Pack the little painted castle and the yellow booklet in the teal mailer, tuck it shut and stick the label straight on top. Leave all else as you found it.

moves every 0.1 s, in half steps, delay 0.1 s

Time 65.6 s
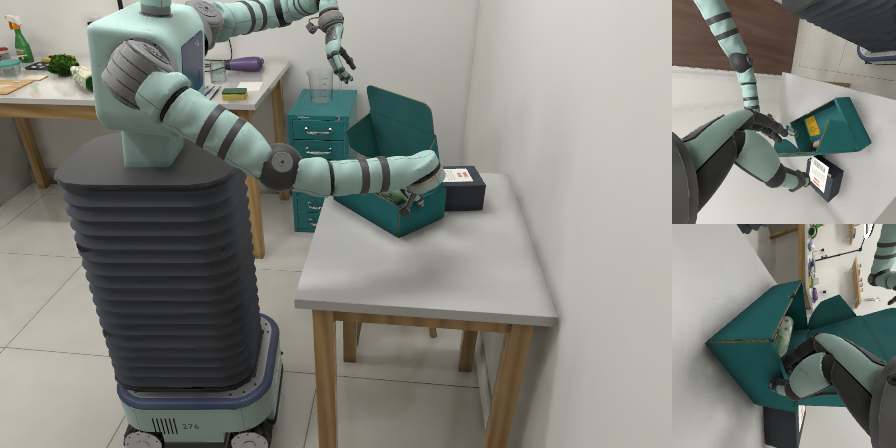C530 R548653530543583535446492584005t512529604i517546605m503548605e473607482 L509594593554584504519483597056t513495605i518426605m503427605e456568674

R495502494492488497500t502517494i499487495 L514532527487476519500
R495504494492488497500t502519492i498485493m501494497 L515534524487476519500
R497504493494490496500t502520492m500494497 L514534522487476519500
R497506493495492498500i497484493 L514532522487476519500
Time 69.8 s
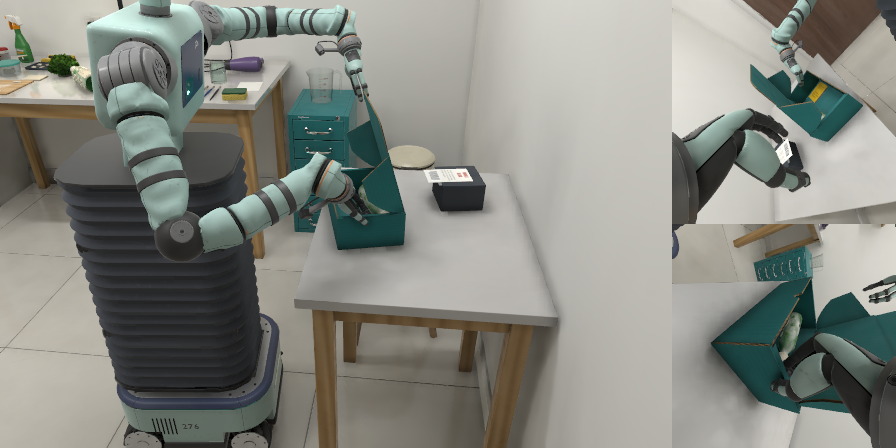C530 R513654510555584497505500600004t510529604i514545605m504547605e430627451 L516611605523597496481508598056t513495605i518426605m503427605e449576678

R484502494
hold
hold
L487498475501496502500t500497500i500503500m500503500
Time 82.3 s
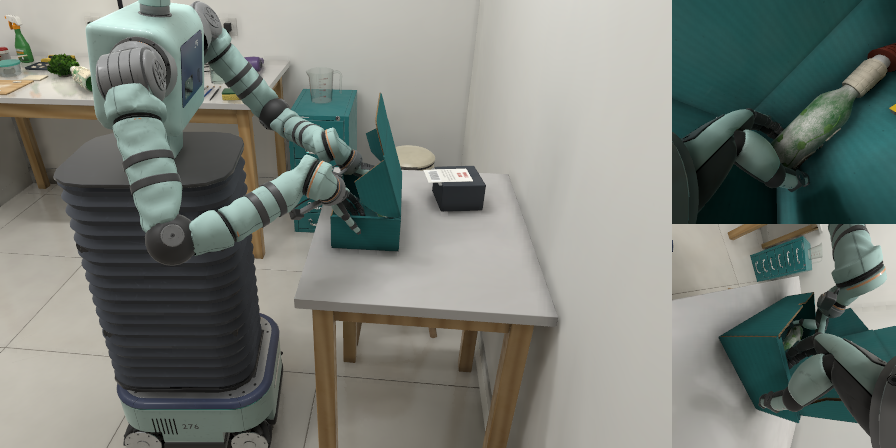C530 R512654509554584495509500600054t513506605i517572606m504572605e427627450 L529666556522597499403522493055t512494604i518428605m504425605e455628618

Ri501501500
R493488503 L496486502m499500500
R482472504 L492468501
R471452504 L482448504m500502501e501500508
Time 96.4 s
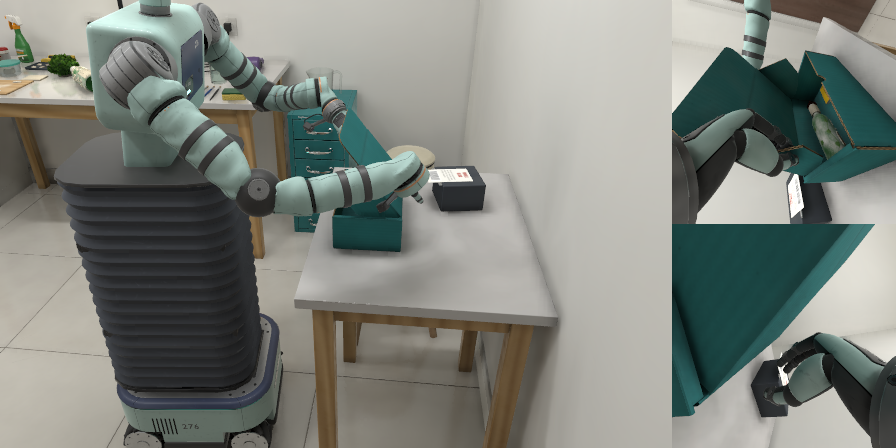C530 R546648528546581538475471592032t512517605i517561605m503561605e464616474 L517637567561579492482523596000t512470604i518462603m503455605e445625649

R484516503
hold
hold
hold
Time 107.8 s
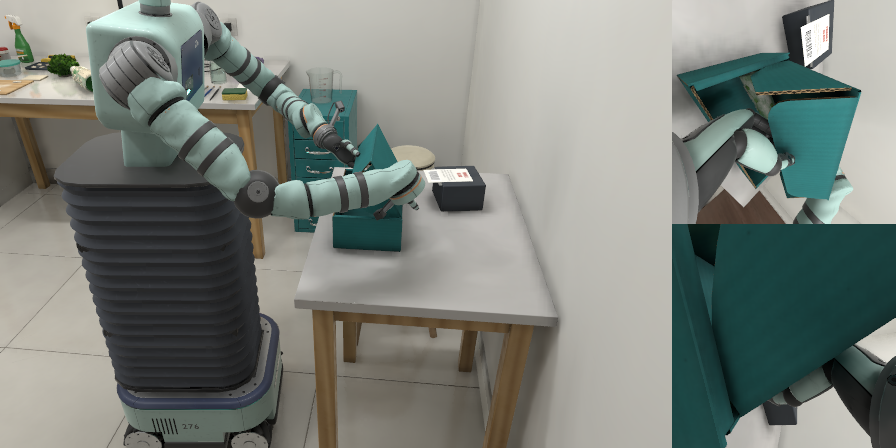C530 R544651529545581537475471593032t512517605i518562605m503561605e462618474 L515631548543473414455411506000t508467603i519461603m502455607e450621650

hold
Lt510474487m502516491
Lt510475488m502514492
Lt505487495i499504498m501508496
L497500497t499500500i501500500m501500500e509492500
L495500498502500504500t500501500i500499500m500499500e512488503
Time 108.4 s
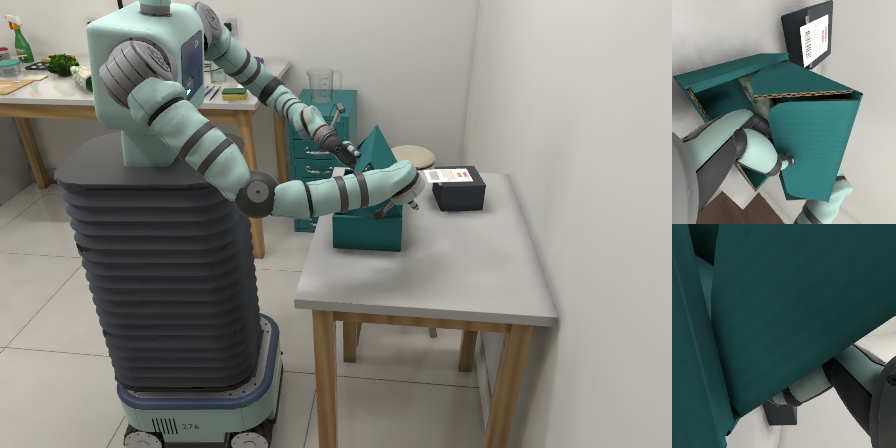C530 R544651529545581537475471592032t512517605i518561605m503561605e462618474 L515632548543472414454411506000t508468603i518460603m503455607e450621650

Ri500501500 L497498497t500501500i500498500m500498500e512490501
L496498495500500504500t501501500i500497500m500497500e511492500
L495498498t501502499i500496500m500496499e507492501
L489496500501500506500t503508500i501489501m500489499
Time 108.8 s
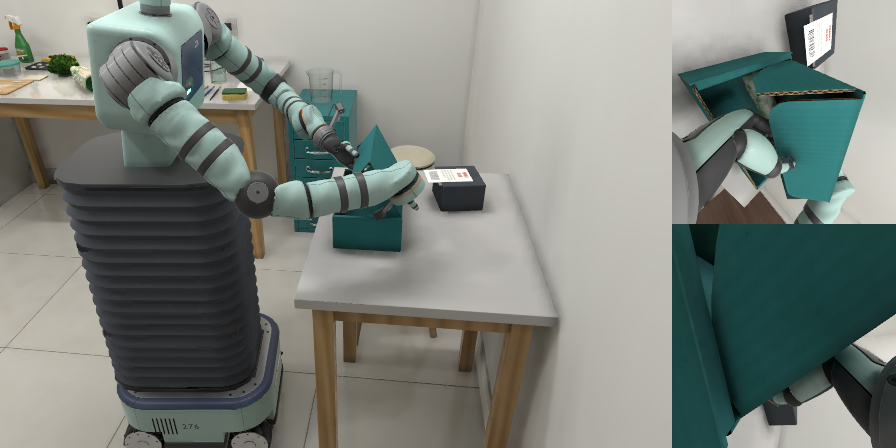C530 R544651529545581537475471592032t512517605i518562605m503561605e462618474 L514632547544474414457410506005t508472604i518457603m503452607e452619650

L483496501502500510500t505515500i500483502m500486499
L481498502501500513500t506521500i500479502m501483499
L480498500501500513500t506523499i500481501m501486499
L479498503501500513500t505518498i500488500m500490499
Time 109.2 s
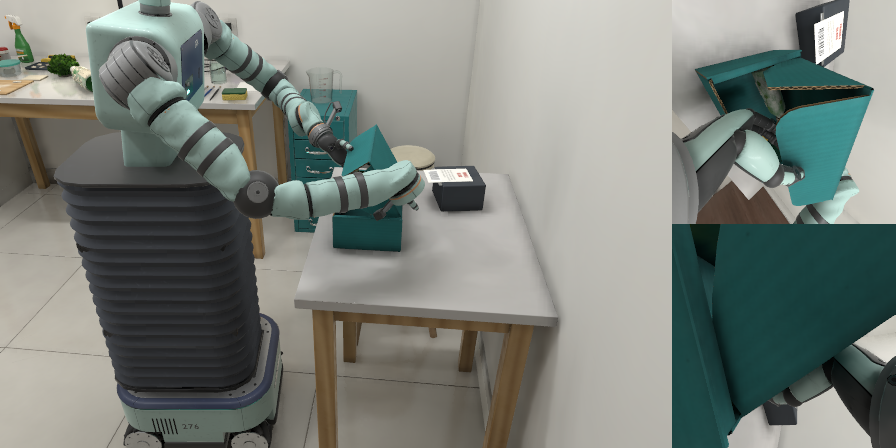C530 R544651529545581537475471592032t512517605i518562605m503561605e462618474 L510632548546478414465407505047t513495604i518436606m503434605e452617652

L477498503502500514500t505511499m500495500
L477498503502500514500t503504499
L477496502502500514500t501499500
L477494502503500516500t499496501
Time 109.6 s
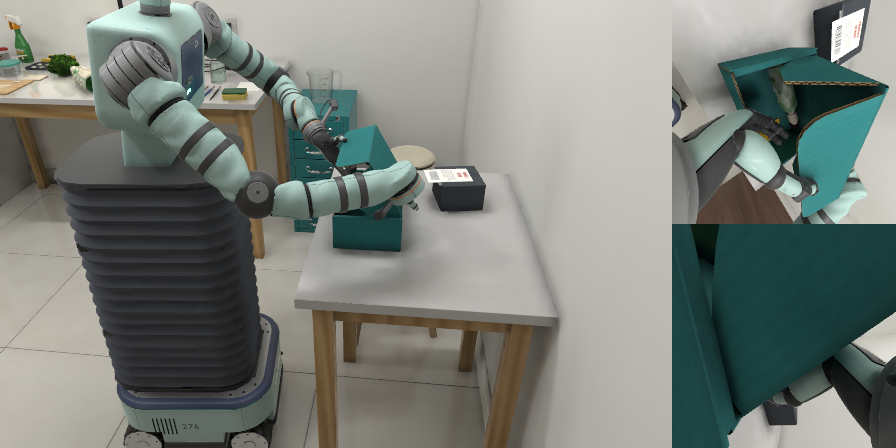C530 R544651529546581537475471592032t512517605i518562605m503561605e462618474 L506633548548484414474404503063t517505602i518430605m503429605e453615653

L477488503504500520500t498493501
L481478502502500525500t498492501
Ri501500500 L483470501502500530500t498493500
L485464500504502533500t497495501e541448504
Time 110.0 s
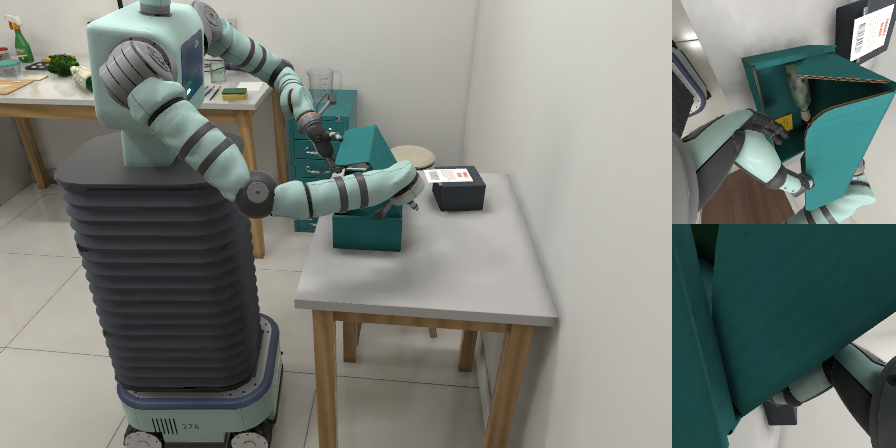C530 R544651529546581537475471592032t512517605i518562605m503561605e462618474 L502629549551496414494400501055t515497604i518430605m503429605e459607655

L486462502505502535500e538450501
L485460500505500535500t498497501e534452498
L487458501507500534500t499497500e533446496
Ri500499500 L491458500506498532500e534442493
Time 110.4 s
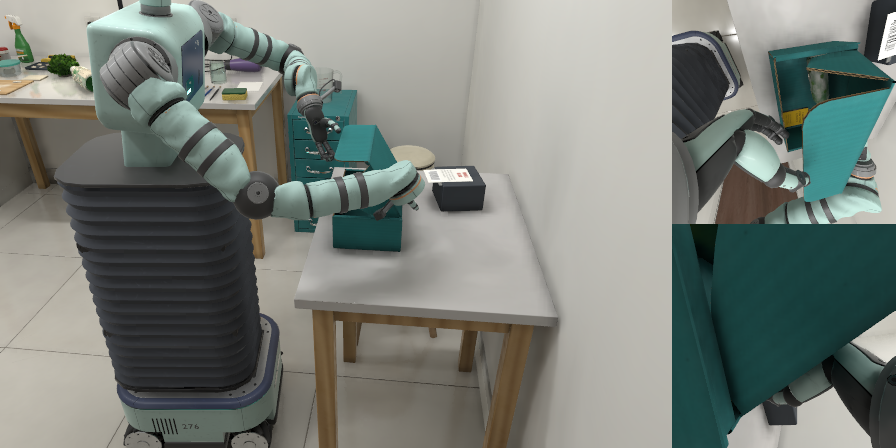C530 R544651529546581537475471592032t512517605i518562605m503561605e462618474 L499622549549513414520402498051t513493604i518430605m503429605e466596655

L497456497506492532500
L505452496505486531500
L511450495506482528500
L513450494508482527500
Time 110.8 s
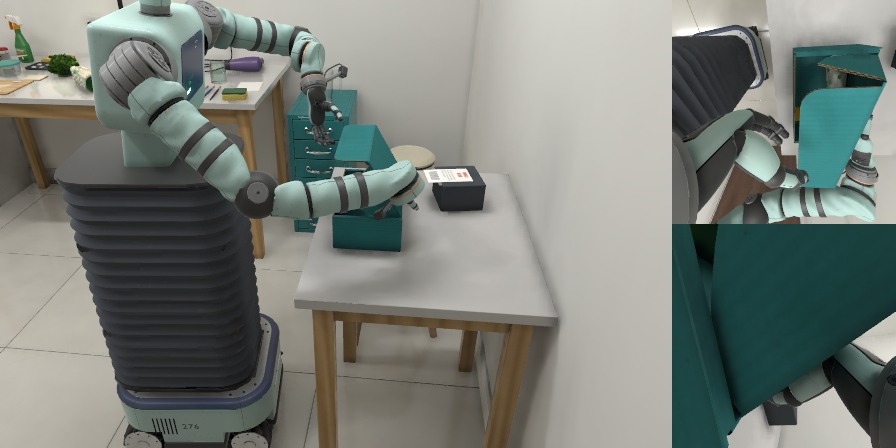C530 R544651529546581537475471592032t512517605i518561605m503561605e462618474 L500612549553528420543410497050t513492604i518430605m503429605e474584652

L515452493508482527500
L521462493506482528500
Ri500500501 L528474494505484531500
L535486495503486531500
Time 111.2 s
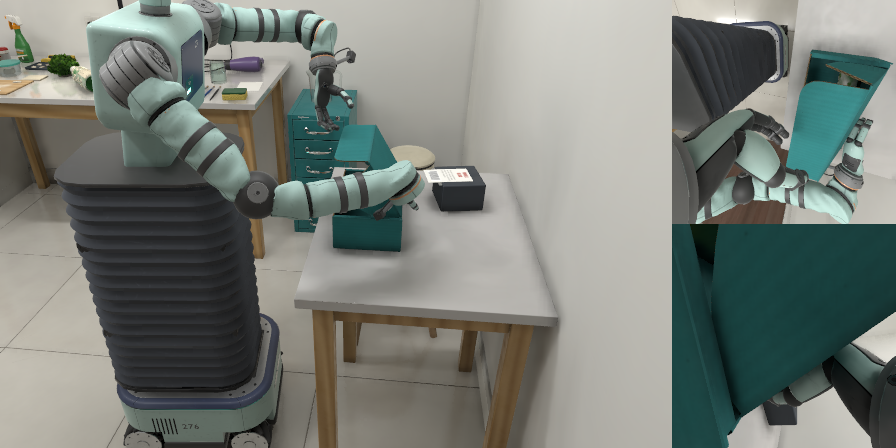C530 R544651529546581537475471592032t512517605i518561605m503561605e462618474 L505605548555544429562422500050t513492604i518430605m503429605e479573647

L541494493500486530500
L537500494499490527500
Ri500500499 L529500496498492521500
L517498499499494512500
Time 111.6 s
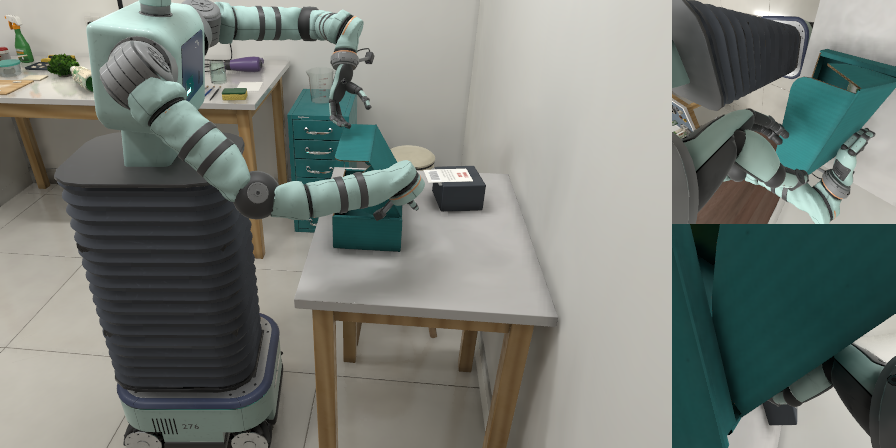C530 R544651529546581537475471592032t512517605i518561606m503561605e462618474 L514605547551555433577436506050t513492604i518430605m503429605e481572642

L504498500500498504500
hold
hold
L496520502498494501500
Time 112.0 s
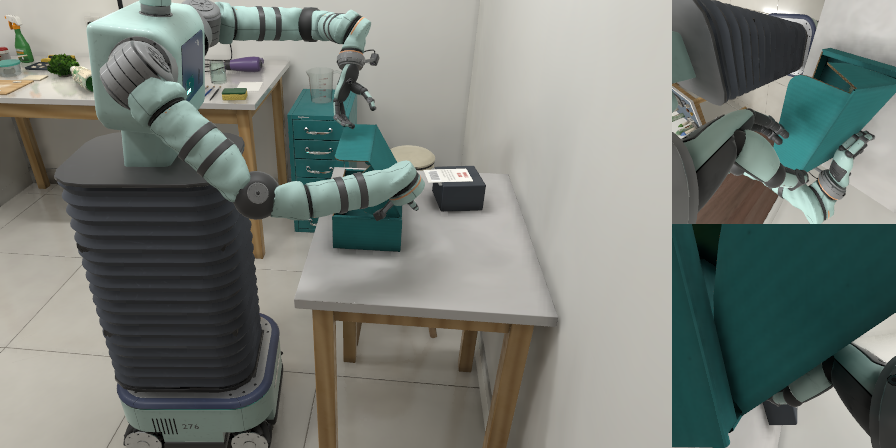C530 R544651529546581537475471592032t512517605i517561605m503561605e462618474 L514606547550556433578438507050t513492604i518430605m503429605e482572641

L496540502498490505500
Ri501501500 L500540500499494512500
L507534501499498518500
L513538499499498518500i500499500
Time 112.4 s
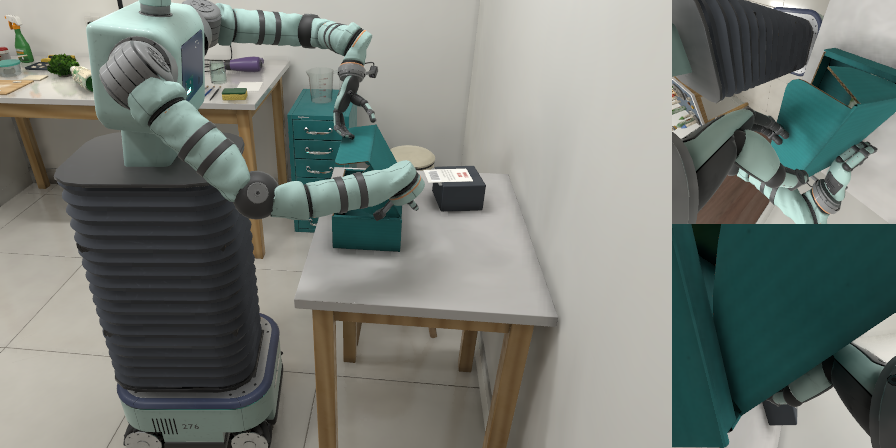C530 R544651529546581537475471592032t512517605i518561605m503561605e462618474 L515614547548559435583445511050t513492604i518430605m503429605e481577640

L515542500497500512500
L506538499498506501500i500499500
L494532501501508488500
L486528502502510484500
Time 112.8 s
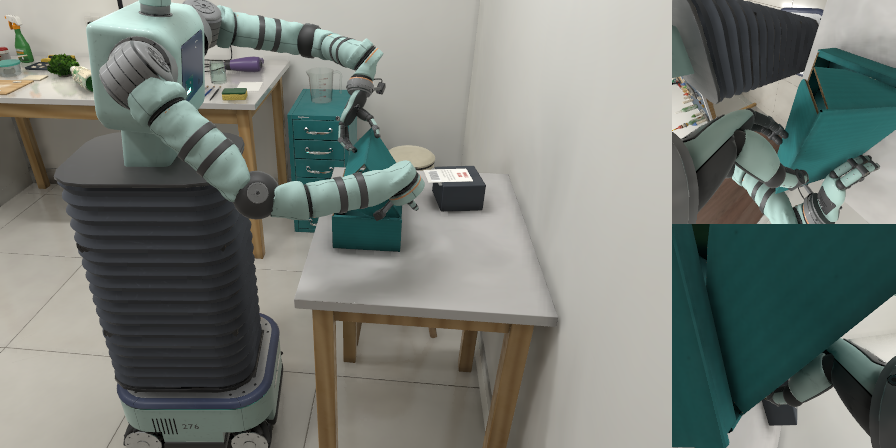C530 R544651529546581537475471592032t512517605i518562605m503561605e462618474 L516623547544560433584447509050t513492604i517429605m503429605e481583639

Ri499500500 L482524504501512482500
L484520503501512482500
L486518502501512482500
L486516504501510482500
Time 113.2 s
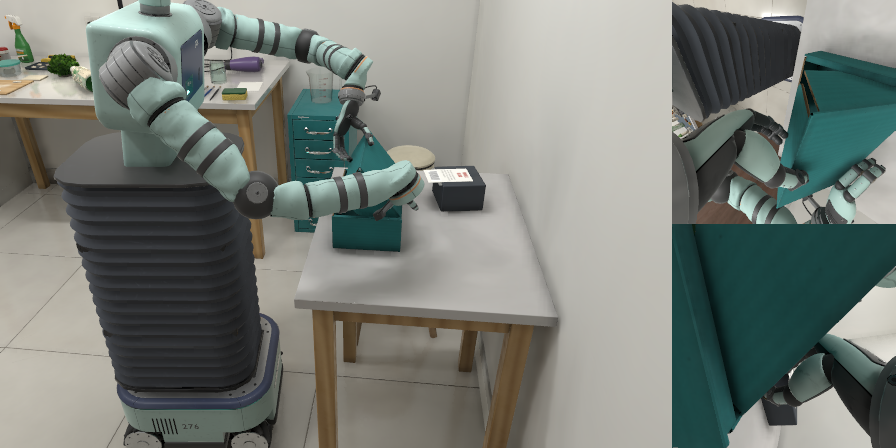C530 R544651529546581537475472592032t512517605i518562605m503561605e462618474 L513627547545555430578438502050t513492604i517429605m503429605e479586641

L486518504499510483500i502500501
L486518504500512485500
L486518504500510485500
L488520503500508485500t500498501i501501500
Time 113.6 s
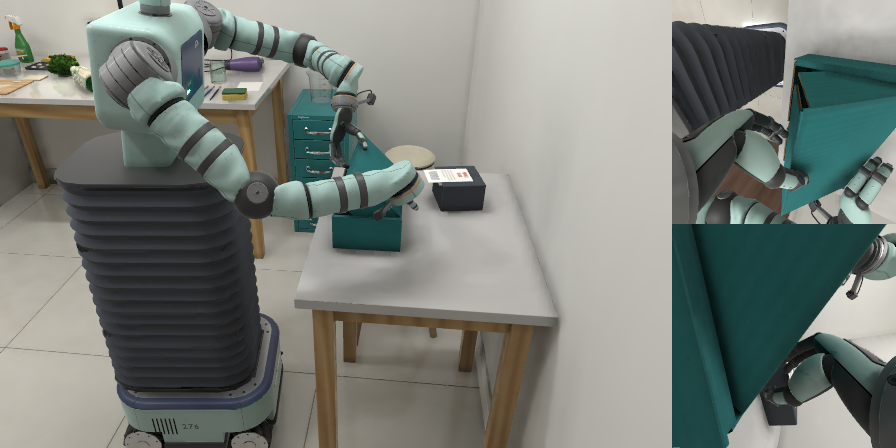C530 R544651529546581537475472592032t512517605i517562605m503561605e462618474 L510632548546549426569428495052t512494604i518428606m503429605e476591644

L488522503500508485500t500495501i500500499m500501500
L488522503499506487500t501489500i500503500m500503500
L487520501499504487500t501483498i500507499m500505499
L489518500498502486500t502480497i500511500m500506499
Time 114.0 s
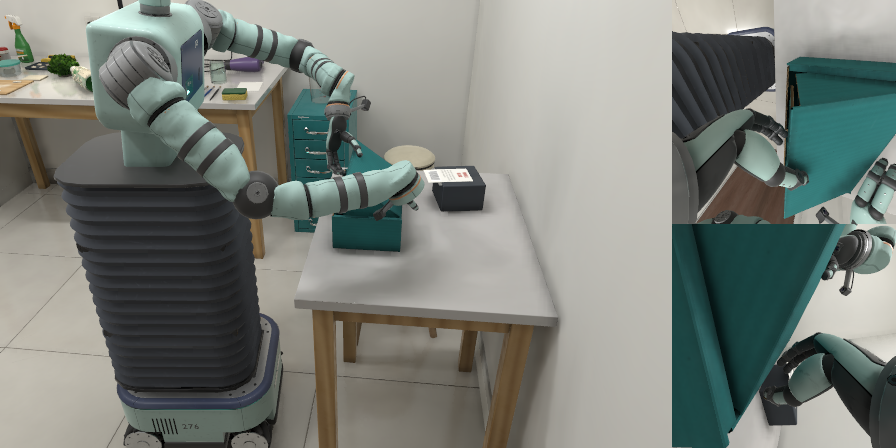C530 R544651529546581537475472592032t512517605i517562605m503561605e462618474 L508637548547543423561421493046t512489605i517428605m503432605e473595645

L489518500499502487500t501487498i500508499m500503499
L488516503i500508500m500504500
L488512503500500500500t501495499
L489510505501500506500t500497500i500504500
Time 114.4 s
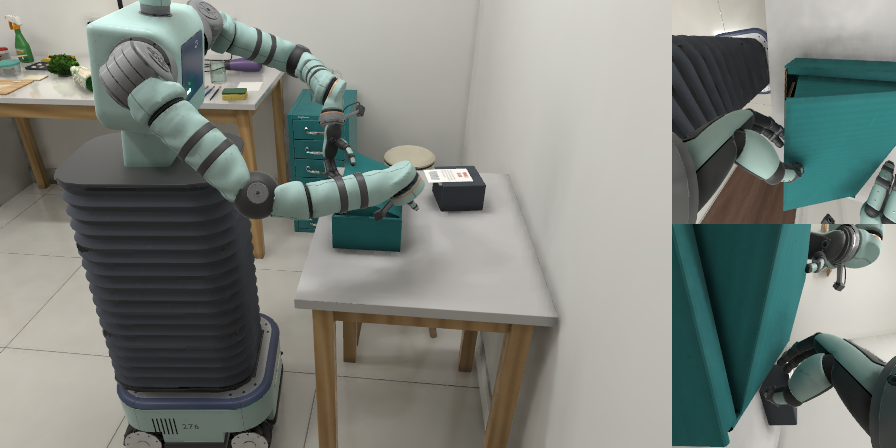C530 R544651529546581537475471592032t512517605i517562605m503561605e462618474 L506641549549541423557418493035t513482604i517433605m503437605e471598647

L490508507500500511500t500499500i501502500
L489508505501500513500t500499500i501500500m500499500
L488510503502500514500t500499500
L488520503502500514500t500503500m500496501
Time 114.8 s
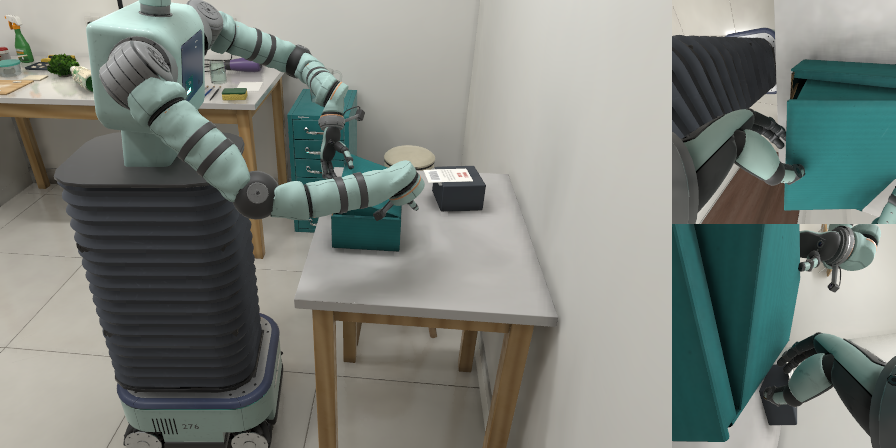C530 R544651529546581537475472592032t512517605i517562605m503561605e462618474 L504643549545545423563423492036t512485604i518434605m503437605e471598647

L486528502503500512500t501508500i500495500m500493501
L486538502t501508500i500489500
L490548502i501481502
L496548500i501484501
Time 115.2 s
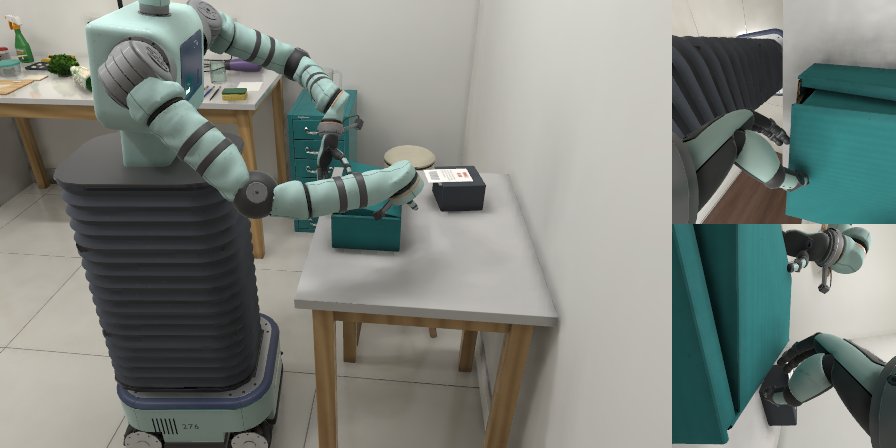C530 R544651529546581537475472592032t512517605i517562605m503561605e462618474 L501650550542549423568428491049t512495604i517435605m503431606e470600646

L496536500t502500500i500498500
L496518500t502499500
Lt502498500i500503500
Lt503496500
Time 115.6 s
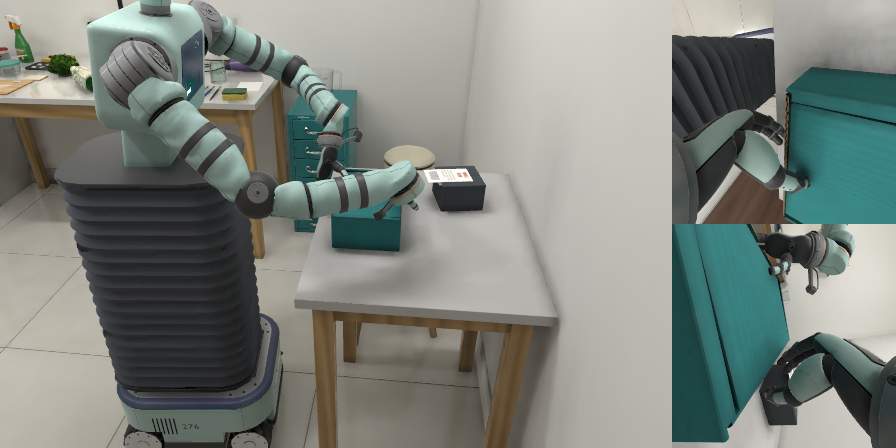C530 R544651529546581537475472592032t512517605i517562605m503561605e462618474 L501657550542549423568427491054t512497604i517428605m503430606e468605645

Lt503495501
R500494500t500499499m500501500 L498494501t502498501i500503500m500503500
R511474500 L484476503t501498500i500508500m500506499
R521452497 L475454509t500499500i500511500
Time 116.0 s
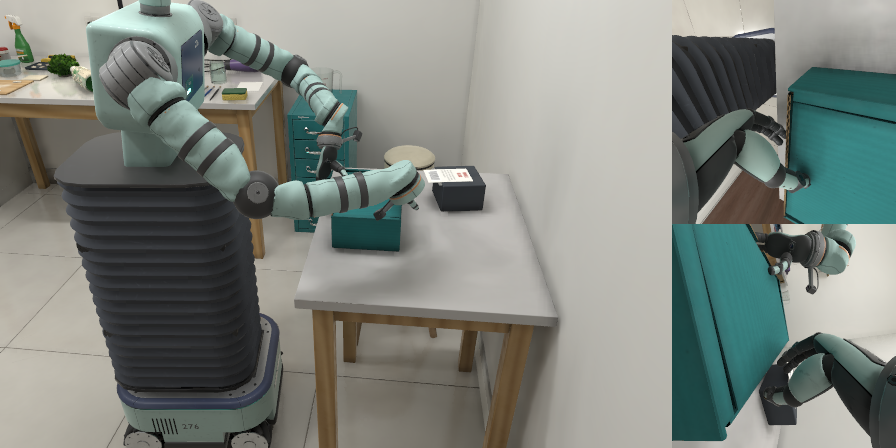C530 R544650529546581537475472592033t512517605i517562605m503562605e462618474 L500656550542549424568428491052t513495605i518431605m503431606e468605645

R510432498498504505500 L488432527501498493500t500501500i500505500m500505500
R493424499494506511500 L511422545502496484500i500504500m500505500
R482446499488510518500 L535428554504494479500t500501500i500502500
R478476499485514526500 L557440560505494476500t500491500i500505499m500500499
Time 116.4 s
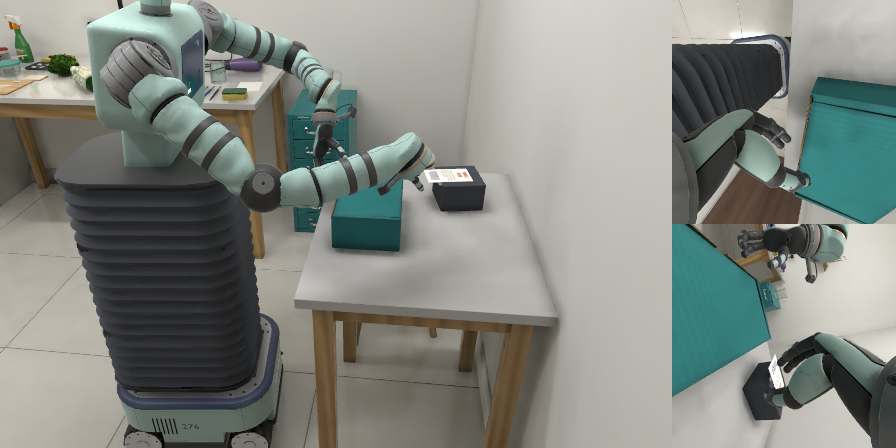C530 R545636528541586531482475595034t512516604i517562605m503562605e466611470 L502640559549546426561421492044t513496605i518439605m503439605e468594655

R478492499484516529500 L574460559504492474500t500498500i500501500m500501500
R479496498484516529500 L584480555501490473500t500494500
R479494498484516529500 L590500554500488471500t500494500
R477494497483516530500 L588516550500488470500m500501500
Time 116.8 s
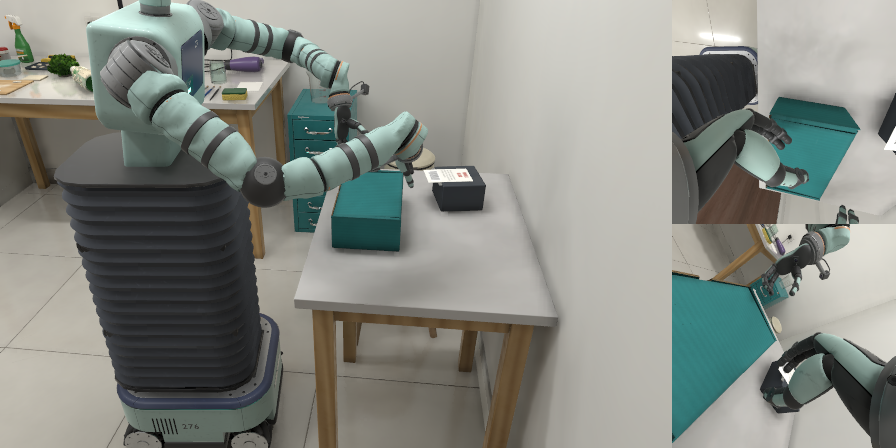C530 R541636527526595518496483598034t512516604i517562605m503562605e467608467 L518635570561537430547412493038t513491605i518441605m503439605e466590660

R478494499483516530500 L589530542500486470500t500494500
R479494498484514529500 L587544527498484470500t500494500
R483494497488512523500 L583554500498486475500t500490498i500506498m500503499
R488496497492508517500 L575558477497486479500t500498500i500499500m500501500
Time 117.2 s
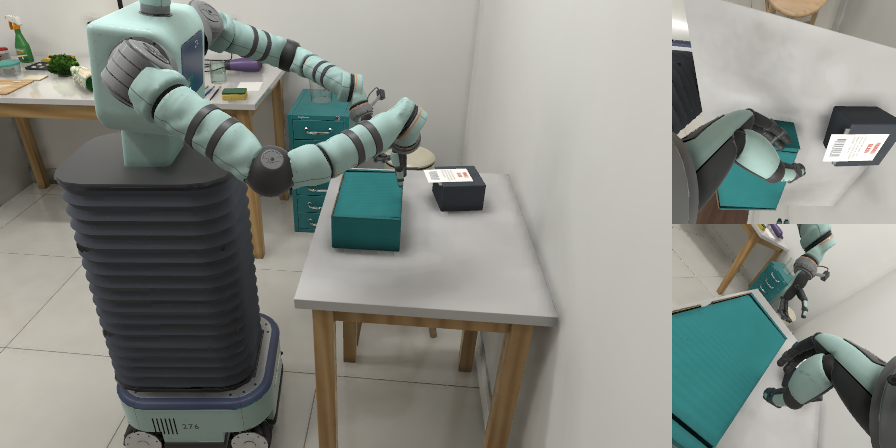C530 R536635526506600503510496599034t512516604i517562605m503562605e471602466 L539642578574522436527404498030t513483605i518441605m503440605e463597659

R492498497496504511500 L558548468497488484500t499500500i500499500
R496496500 L539534469500492489500i500497501m500499501
L518516481499496494500t500501500
L503504492
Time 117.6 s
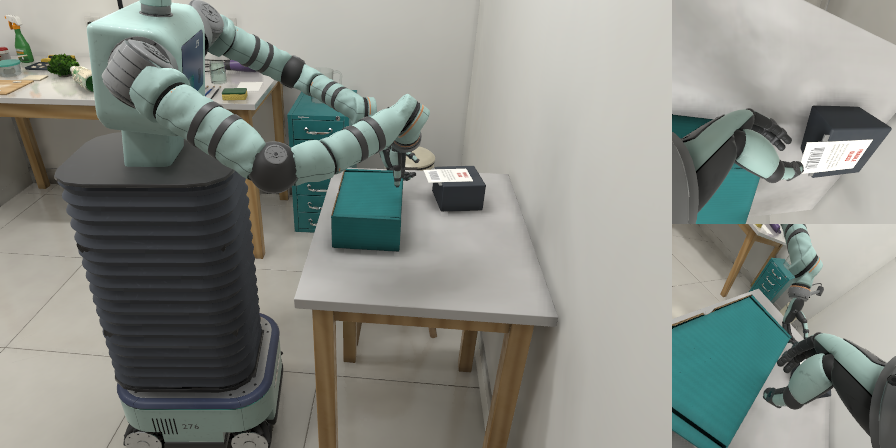C530 R535635526500600500513500599034t512516604i517562605m503562605e472600466 L551651573580513441517401501028t512481604i518441605m503441605e467606645

hold
hold
hold
hold
R497496499 L497496497
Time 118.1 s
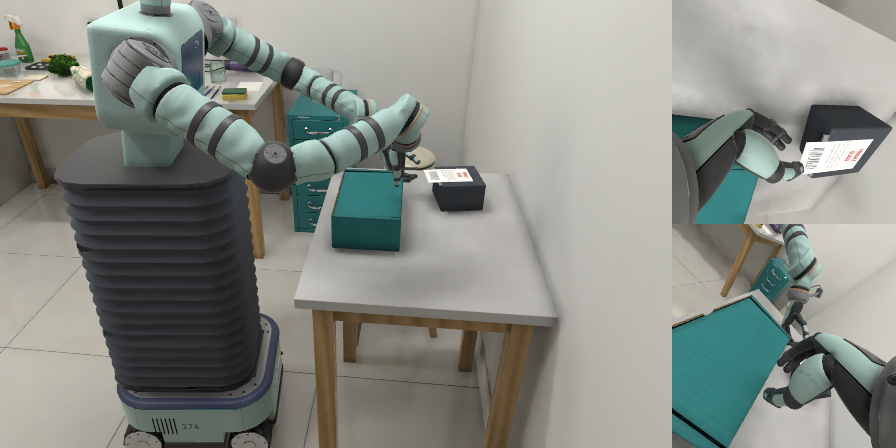C530 R535635526500600500513500599034t512516604i517562605m503562605e472600466 L551652573580513441517401501028t513481604i518440605m503441605e467607645

R497496497
hold
hold
hold
L509498491t500495500i500505500m500505500
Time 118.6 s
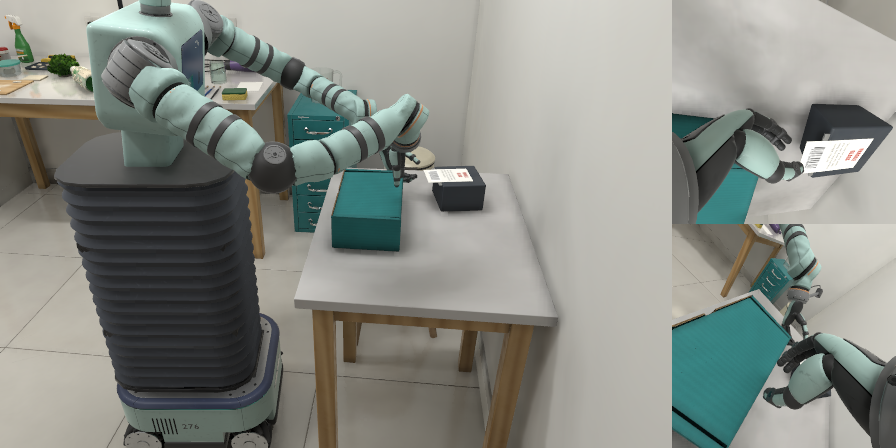C530 R535635526500600500513500599034t512516604i517562605m503562605e472600466 L551652572580513441517401501028t513481604i518440605m503441605e467607645

L523498483501500502500
L528500479i500505500m500506500
L525502478t500496500i500505500m500506500
L522500481t500496500i500505500m500506500
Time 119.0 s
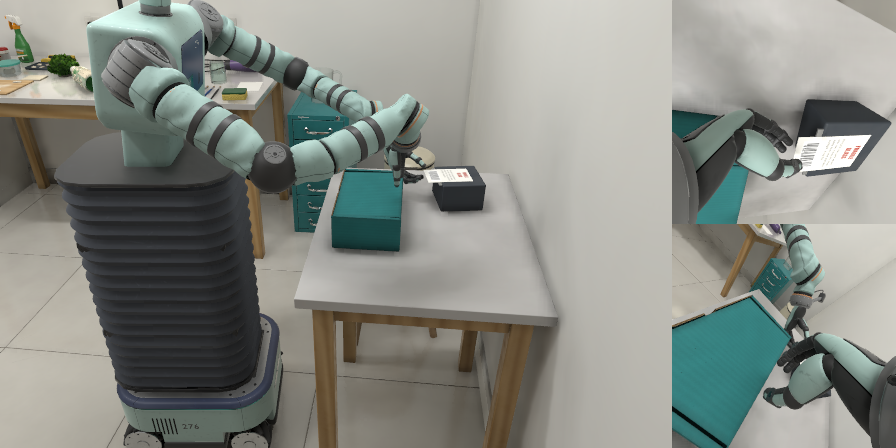C530 R535635526500600500513500599034t512516604i517562605m503562605e472600466 L556652569580514441518402501019t513477604i518445605m503445606e470606640

L518498486i500506500m500506500
L509498491t500496500i500506500m500506500
Lt500496500i500506500m500506500
Lt500496500i500506500m500506500
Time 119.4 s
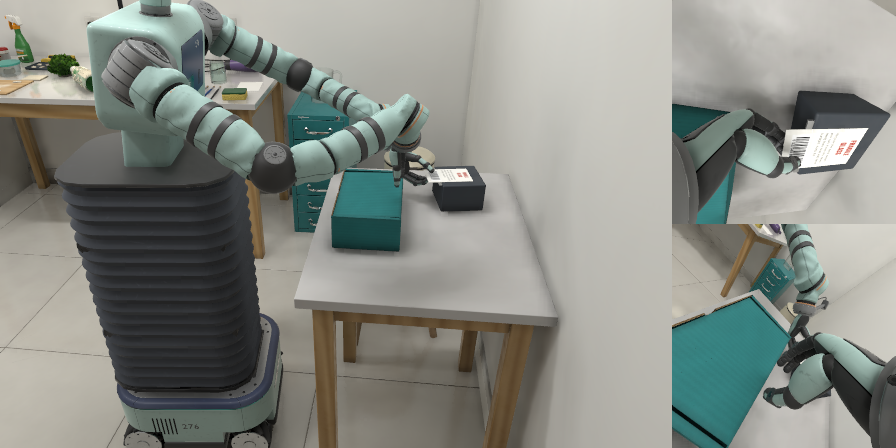C530 R535635526500600500513500599034t512516604i517562605m503562605e472600466 L560653566580514441518402501007t513473604i518452606m503453606e473605634

Lt500496500i500505499
Lt500496500i500504499
Lt500495500m500501499
Lt500498499i500502500m500502499
